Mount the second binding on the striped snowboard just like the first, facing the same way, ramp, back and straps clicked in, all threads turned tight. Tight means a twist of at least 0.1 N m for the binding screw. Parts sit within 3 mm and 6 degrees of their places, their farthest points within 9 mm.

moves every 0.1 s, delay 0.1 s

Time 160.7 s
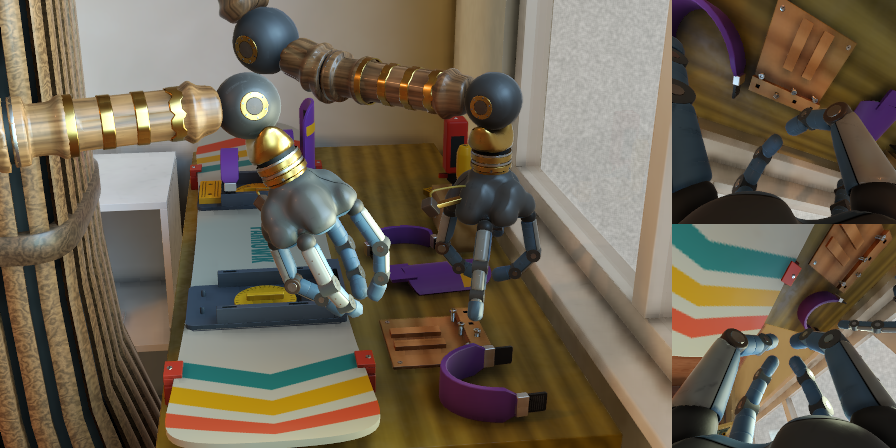C523 R505641526546588492587453486031t500475679i525500679m500525679r475500679e373571501 L556665578501600502403501525014t500517663i646500657m500483663r354500657e471579636

R499499501 L495525494
L497517498499500500500
L498509500
L499504501
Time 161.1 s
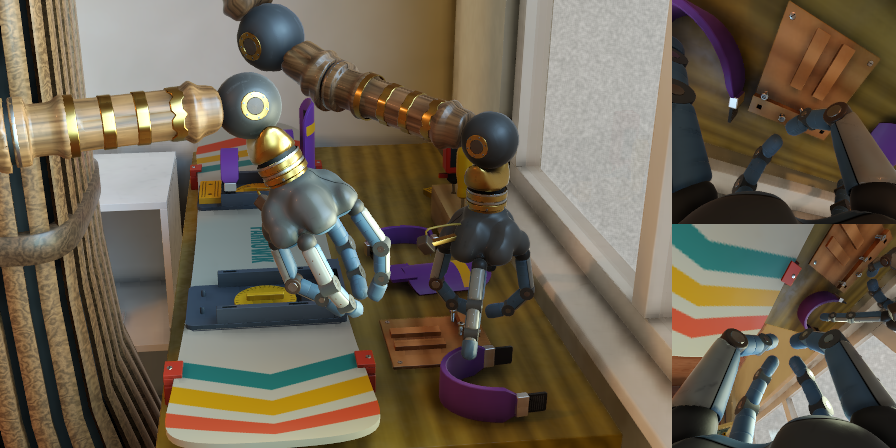C523 R505641526546588492587453486031t500475679i525500679m500525679r475500679e373571502 L554676575500600501403500524014t500517663i646500657m500483663r354500657e473578634

hold
hold
hold
hold
hold
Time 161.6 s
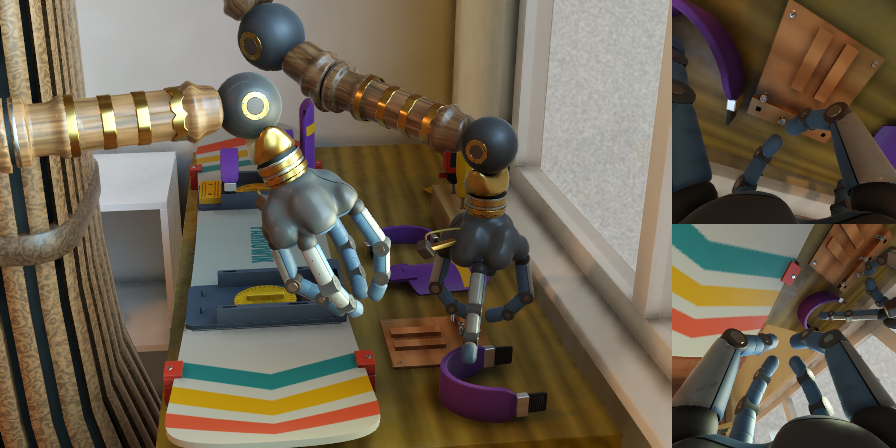C523 R505641526546588492587453486031t500475679i525500679m500525679r475500679e373571502 L554676576500600500403500524014t500517663i646500657m500483663r354500657e473578634

R498499502 L498498501
L498498502
hold
hold
hold
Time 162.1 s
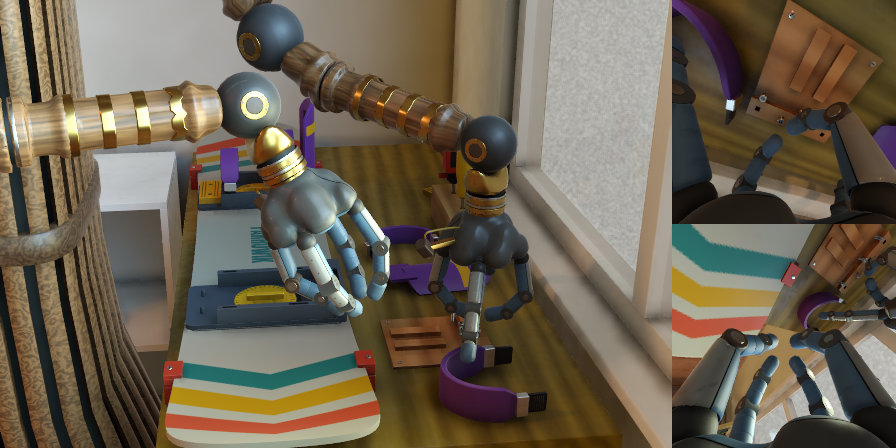C523 R505641526546588492587453486031t500475679i525500679m500525679r475500679e373571502 L554676576500600500403500524014t500517663i646500657m500483663r354500657e472578634

Rt500495500i506500500m500505500r494500500 L499502498
Rt500492500i508500500m500508500r491500500 L498505496
L498507496500501500500
L498508497
L498506499
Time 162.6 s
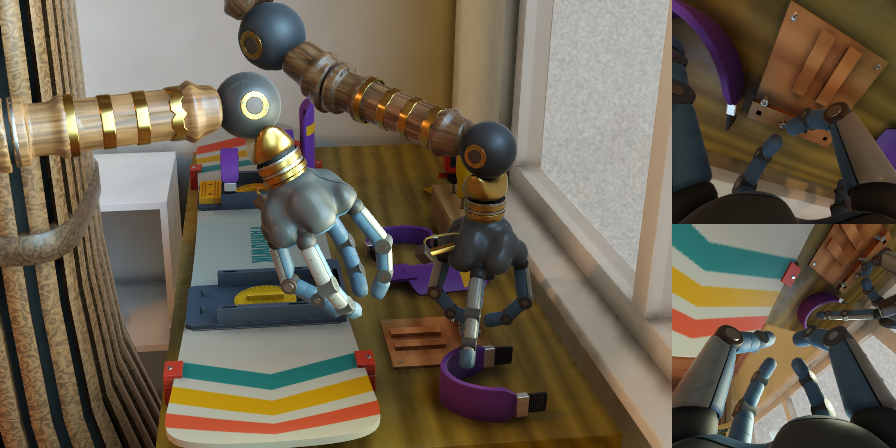C523 R505641526546588492587453486046t500467679i533500679m500533679r467500679e373571502 L554679574500600500403500525014t500517663i646500657m500483663r354500657e474577633

L498503500
hold
L499500501
hold
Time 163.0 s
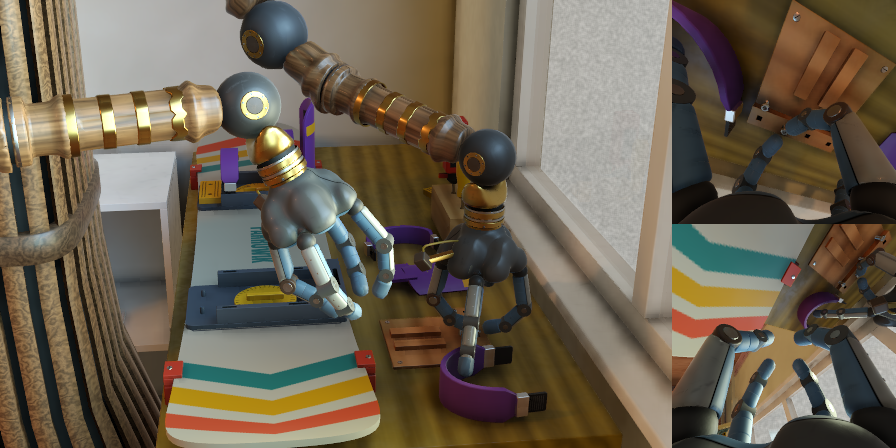C523 R505641526546588492587453486047t500467679i533500679m500533679r466500679e373571502 L553680574500600500403500525014t500517663i646500657m500483663r354500657e474577632

hold
Lt500497500m500503500
L499498501t500495500m500505500
Lt500495500m500505500
Lt500495500m500506500
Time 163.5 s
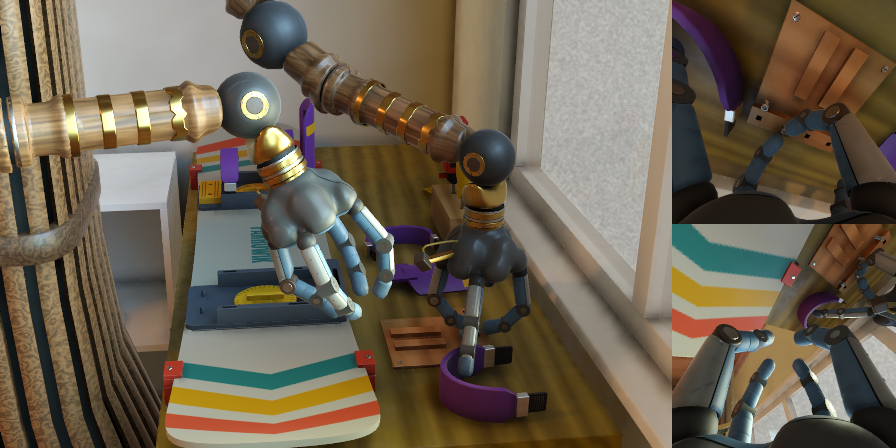C523 R505641526546588492587453486047t500467679i533500679m500533679r466500679e373571502 L553680574500600500403500525008t500513663i646500657m500486663r354500657e474577632

Lt500495500m500506500
Lt500498500m500503499
Lt500498497i498500502m500504496r503500502
L499500501i493500506r506500505
